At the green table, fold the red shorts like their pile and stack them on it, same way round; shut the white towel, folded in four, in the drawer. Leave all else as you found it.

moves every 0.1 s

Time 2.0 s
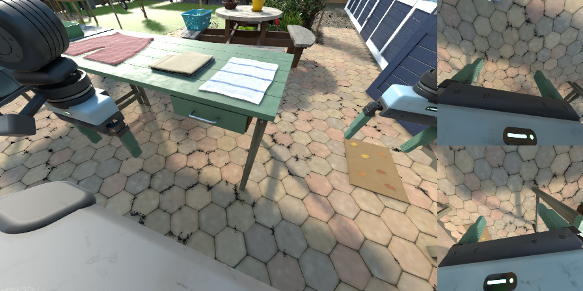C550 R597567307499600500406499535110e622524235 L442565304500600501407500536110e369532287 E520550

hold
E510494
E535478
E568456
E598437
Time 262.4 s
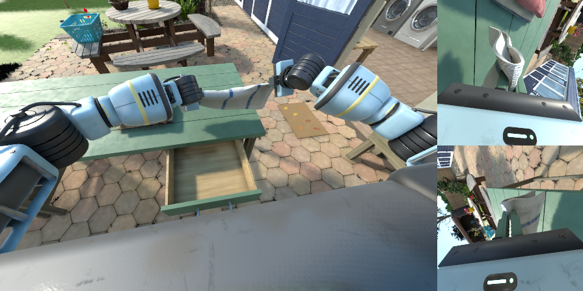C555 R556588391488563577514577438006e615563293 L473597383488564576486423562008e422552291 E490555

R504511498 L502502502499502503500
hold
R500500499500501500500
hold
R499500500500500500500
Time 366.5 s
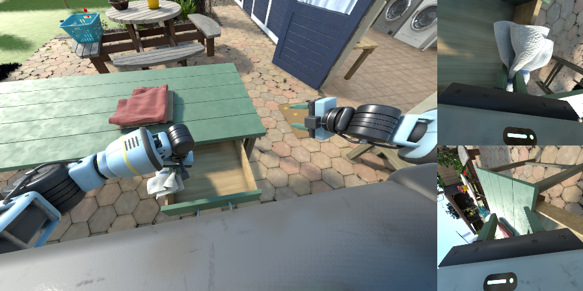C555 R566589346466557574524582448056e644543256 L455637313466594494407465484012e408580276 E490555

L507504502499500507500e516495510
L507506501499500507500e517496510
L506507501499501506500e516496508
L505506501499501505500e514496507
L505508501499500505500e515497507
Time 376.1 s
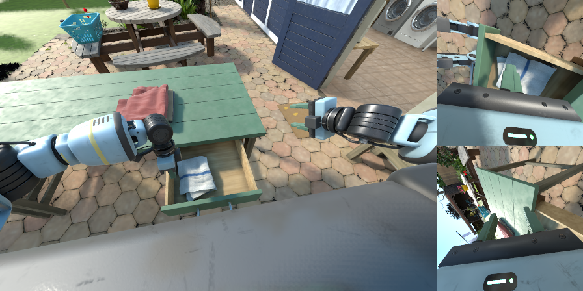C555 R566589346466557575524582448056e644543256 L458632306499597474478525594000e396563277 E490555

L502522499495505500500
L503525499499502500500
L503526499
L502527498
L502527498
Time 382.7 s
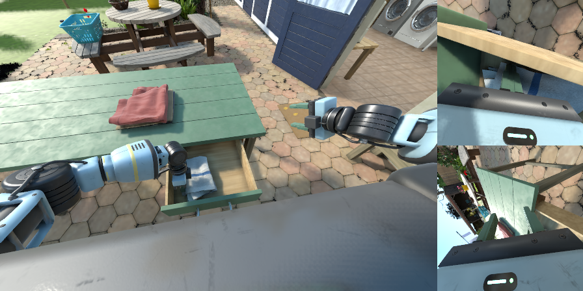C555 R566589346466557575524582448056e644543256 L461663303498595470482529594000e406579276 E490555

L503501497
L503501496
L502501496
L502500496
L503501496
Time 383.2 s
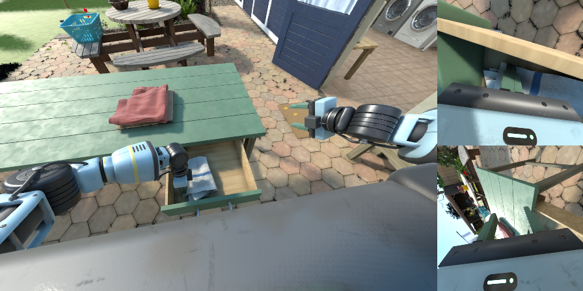C555 R566589346466557575524582448056e644543256 L463663301498595470482529594000e406579276 E490555

L503501497
L503501497
L502501497
L502501497
hold
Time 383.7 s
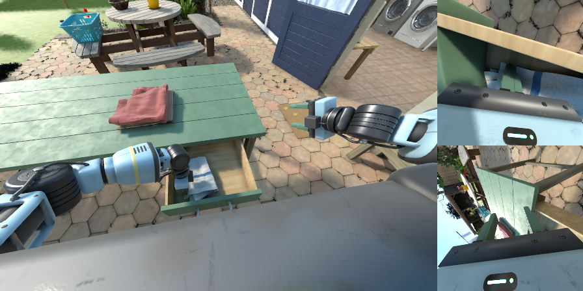C555 R566589346466557575524582448056e644543256 L464663300498595470482529594000e406579276 E490555

hold
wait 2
L500492502
L499482503
L499475504
L500472503502500500500
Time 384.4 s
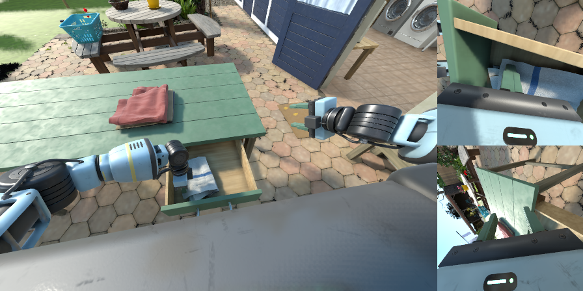C555 R566589346466557575524582448056e644543256 L464656301498595470482529594000e405576277 E490555

L500470503507500500500
L499468503512500500500
L500467502514500500500e482479498
L500468501513501500500e484479499
L499470500512501500500
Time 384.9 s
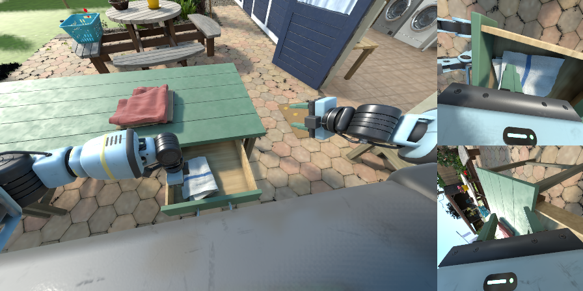C555 R566589346466557575524582448056e644543256 L464638302498600491483509598000e396566276 E490555

L500472499512500500500
L500474498511500500500
L499479497508500500500
L500488499505500500500
hold
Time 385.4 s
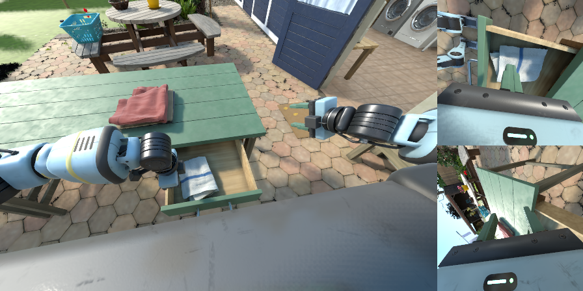C555 R566588346466557575524582448056e644543256 L464626301499600508483491598000e391561275 E490555

hold
L504500496503502500500
L509500492507503501500
L512500490510503501500
L513500490511504501500
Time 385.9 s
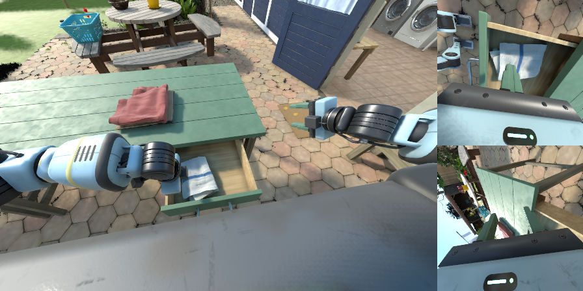C555 R566588346466557575524582448056e644543256 L467626298498598518487482597000e392562275 E490555

L513500490512505501500
L514500489513504501500
L515499488514504501500
L516498487514505502500e519507509
L517498487514506502500
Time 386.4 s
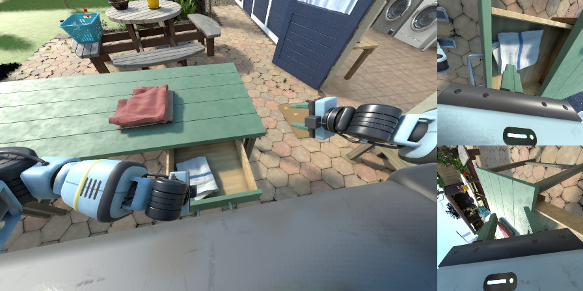C555 R566589346466557575524582448056e644543256 L475626292499591542496458591000e400566279 E490555

L518499487515505501500
L518501486516505500500
L519503485516505500500
L520507485516504500500
L520511485516504499500e536522502
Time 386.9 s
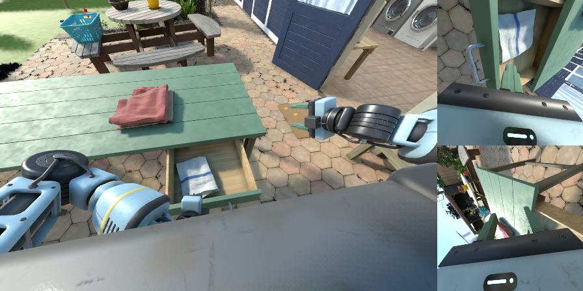C555 R566589346466557575524582448056e644543256 L485627284503574567504433574000e415576282 E490555

L518515488515504499500e533519500
L515517492515504499500e528519496
L511517496512503499500e517521491
L508518499509502499500e506523487
L505520502507501500500e499522484
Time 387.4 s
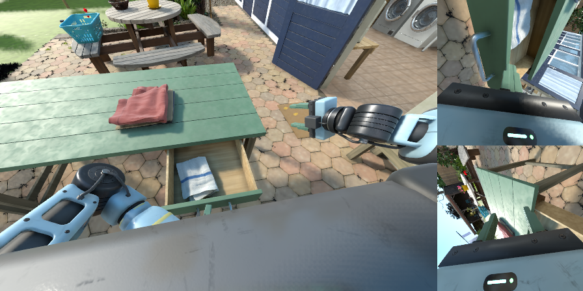C555 R566588346466557574524582448056e644543256 L493636280510555583506416554000e427587278 E490555

L503522503506500500500e496521482
L502522504505500499500e495519482
L501520504504500499500e494517484
L500512502e496510490
hold
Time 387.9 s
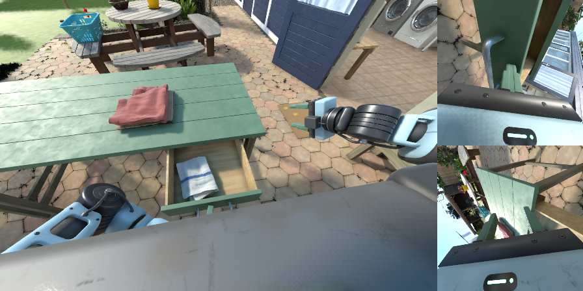C555 R566589346466557575524582448056e644543256 L494646281510547588506412547000e425597270 E490555

hold
hold
L500500503e497501499
L499499506e493502497
L499499507e492502496
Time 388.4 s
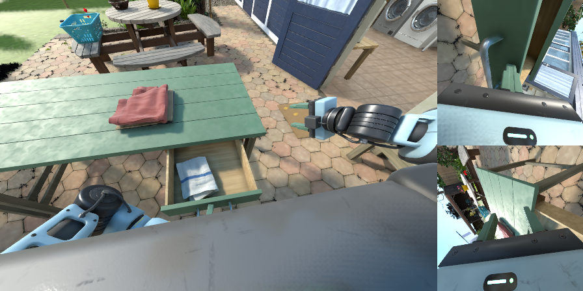C555 R566589346466557575524582448056e644543256 L494646283510548587506412547000e423597269 E490555

L499500508e493501496
L498500511e492500497
L498500515e492499498
L497500518e491499498
L497500519e491499498
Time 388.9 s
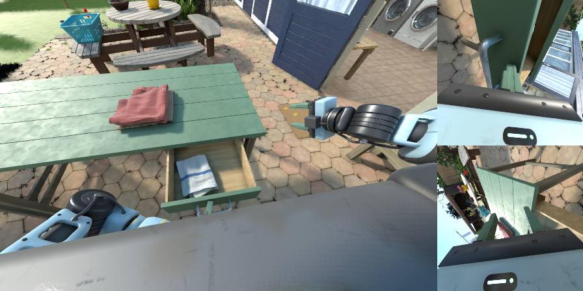C555 R566589346466557575524582448056e644543257 L493646286510548587506412548000e419598267 E490555

L497500521e489500496
L496500523e488500495
L496500526
L495500528
L495500531
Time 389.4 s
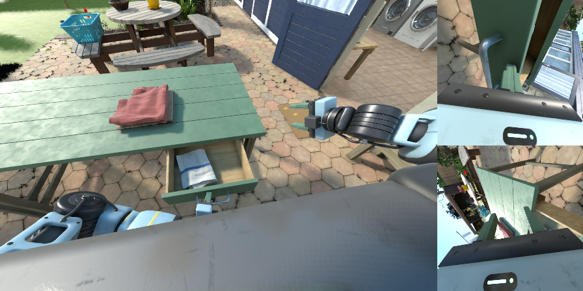C555 R566588346466557575524582448056e644543257 L492646296510548587506412548000e415598266 E490555

L495500533
L494500534
L494500534e496488509
L494500535e497487510
L494501536e497488509
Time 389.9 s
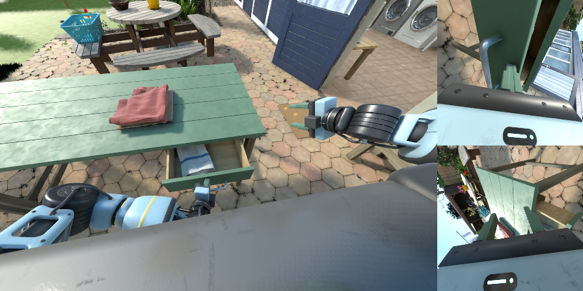C555 R566588346466557575524582448056e644543257 L489646310510548587506412548000e412592270 E490555

L494501536e498489508
L494501534e498490507
L494501535501500500500e499491507
L494501535e500491507
L494501534e501491507
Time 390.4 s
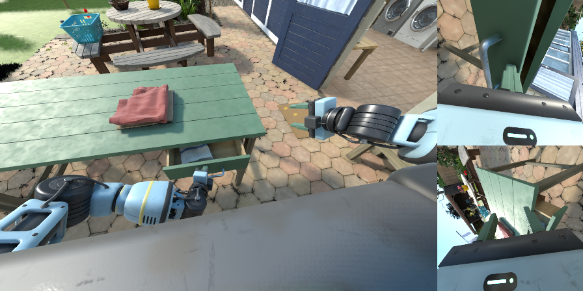C555 R566589346466557575524582448056e644543257 L487646325510548587506412547000e411588273 E490555

L494501533e502492507
L494501532e502493506
L495501530e503494506
L495501528e503494505
L495501526e503495505
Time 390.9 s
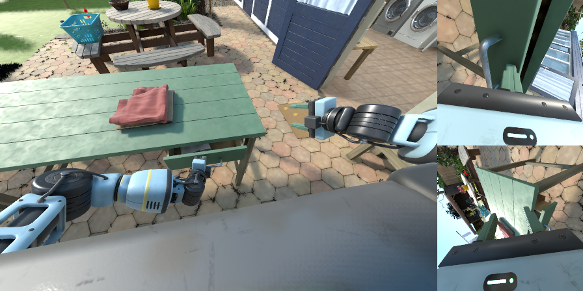C555 R566589346466557575524582448056e644543257 L485646337511548587506412547000e412585276 E490555

L496501524e504496505
L496501521e504497504
L497501519e504497503
L497501517e504498503
Le503498502
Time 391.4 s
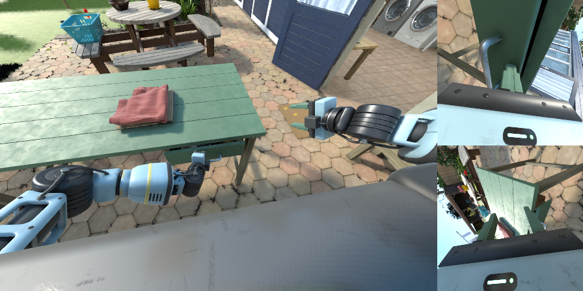C555 R566589346466557575524582448056e644543257 L484646344510547587506412547000e413583277 E490555

L498501509
hold
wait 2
L498501509
L498501511
L498502513
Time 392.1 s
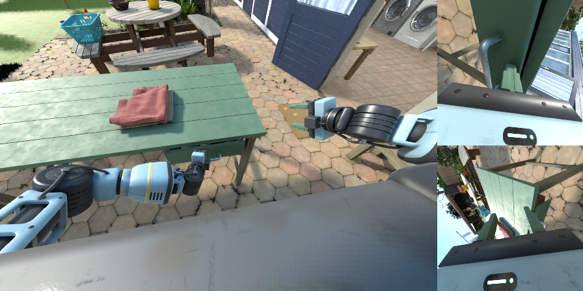C555 R566589346466557575524582448056e644543257 L484646345510547587506412547000e413583277 E490555

L498502513
L498502512
L498502512
L498502512
L498502512
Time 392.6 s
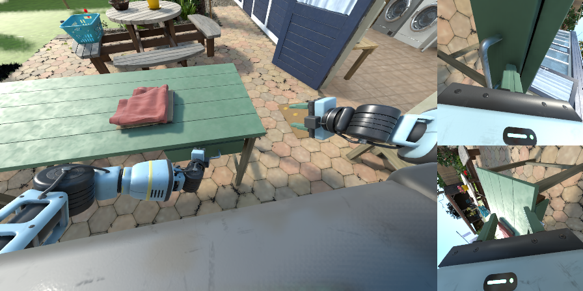C555 R566589346466557575524582448056e644543257 L483646348510547588506412547000e414583278 E490555

L498502512
L498502511
L498502511
L498502512
L498502513
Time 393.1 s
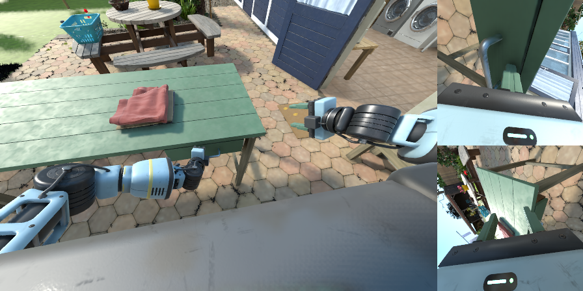C555 R566589346466557575524582448056e644543257 L483646350510547588506412547000e414582278 E490555

L497502513
L497502515
L500502502
hold
hold
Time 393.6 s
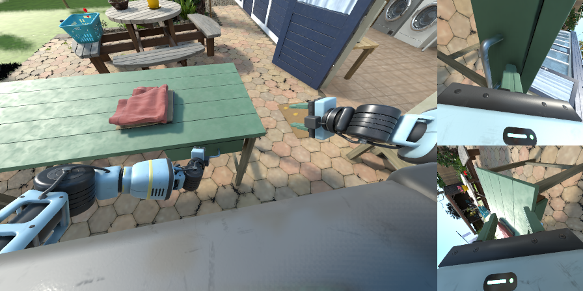C555 R566589346466557575524582448056e644543256 L483646349510547588506412547000e414583277 E490555

hold
hold
hold
L501495493500500499500
L501490484500500499510
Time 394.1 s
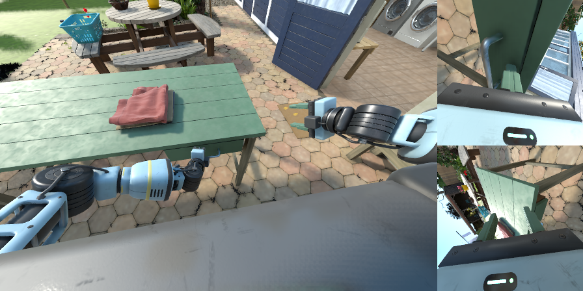C555 R566589346466557575524582448056e644543256 L483645347511547588505412547000e413583277 E490555

L501488478500500500507
L500488476500499500509
L497489477e489497497
L494490477500500500513e487495497
L489490476499500500500
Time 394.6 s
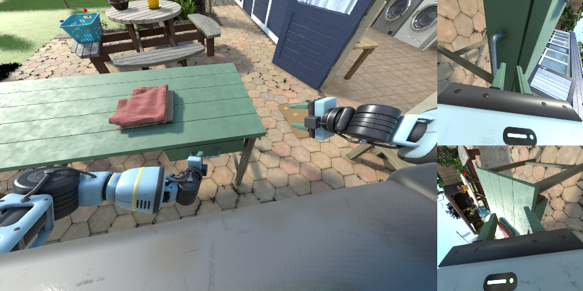C555 R566589346466557575524582448056e644543256 L481639334510547587505412547020e407581275 E490555

L483491475498500500510
L477492474498500500500
L473492474498500500511e471490486
L469492475498500500500e469487484
L466493477498500500510
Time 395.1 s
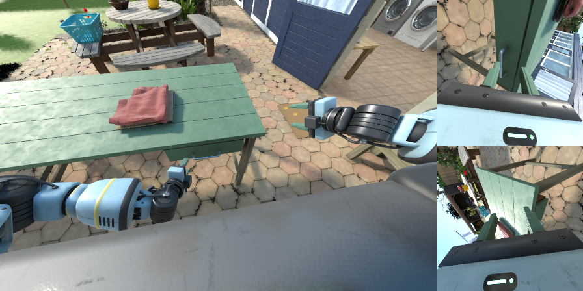C555 R566589346466557575524582448056e644543256 L466634320510551585505414551048e392577268 E490555

L466494480498500500500
L467494483498500501508
L468494486498499501500e474484479
L469495488498499500506e476483479
L470496489498500500500e477484477
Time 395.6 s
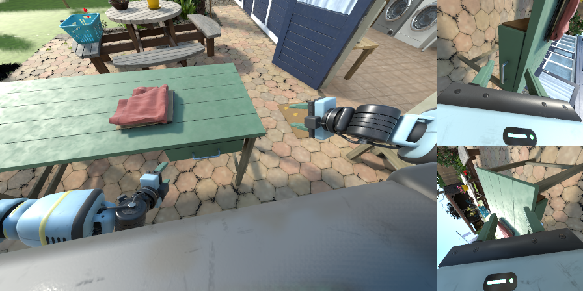C555 R566589346466557575524582448056e644543256 L448631311509554583505416554066e376569255 E490555

L471496489498499500506e479485475
L473496490498499500500e482486475
L474497492499500500505e484486476
L476498493499500500500
L479497495
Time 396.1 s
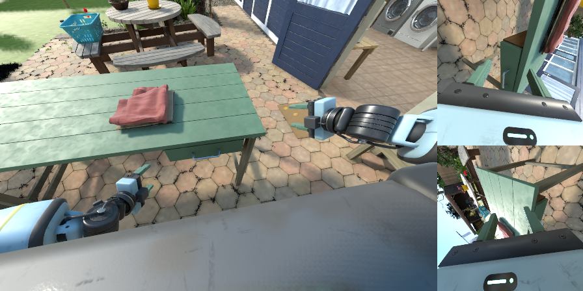C555 R566589346466557575524582448056e644543257 L434629307508557582505418556077e365561242 E490555

L488498497499499500500
hold
L500500501
hold
hold
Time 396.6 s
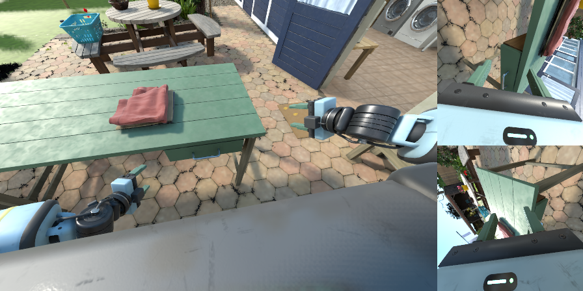C555 R566589346466557575524582448056e644543257 L432629306508557582504418557077e364559239 E490555

hold
hold
hold
hold
hold
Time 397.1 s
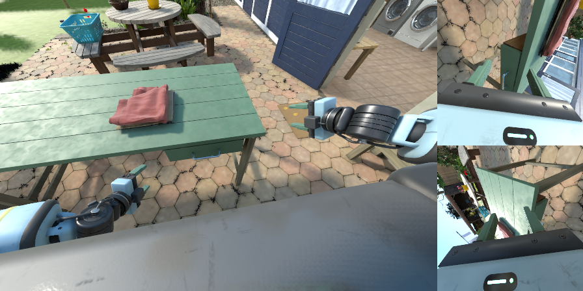C555 R566589346466557575524582448056e644543257 L432629306508557582504418557077e364560239 E490555

done
